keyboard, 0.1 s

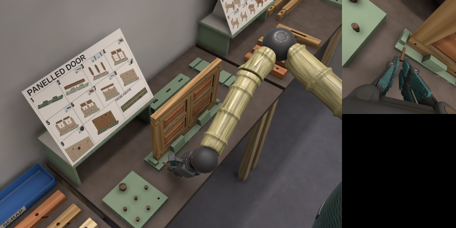R 20 1138 728, -39 83 39, 45 -20 87, 12. Camera 1187, 0 75 66, 100 0 0

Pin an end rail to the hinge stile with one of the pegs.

> a3 f2 w7 k2 e2 j2 x12
